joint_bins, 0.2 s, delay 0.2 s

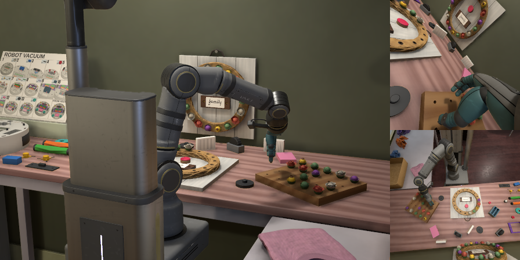R joints 24 8 -19 105 43 55 -81, 434 -200 869, 0 0 -100, 95 30 0, 49, tips 13 8 105, 20 69 105, 5 70 106. Torso joints 372. Base. Camera -1166 -683 1381, 88 41 -25, 42 -91 0

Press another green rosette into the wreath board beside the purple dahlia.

138 145 127 114 134 128 125 155 128 128 128 128 128 128 128 128 128 128 128 128 128
